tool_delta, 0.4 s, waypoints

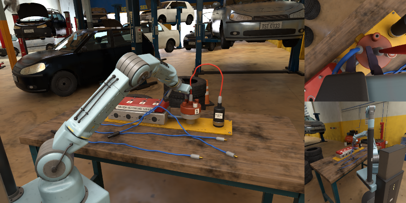R 160 362 1121, 52 73 45, 66 -1 -75, 24. Base. Camera 529, -2 33 94, 100 5 0

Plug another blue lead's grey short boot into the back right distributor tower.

R492500480500498496500
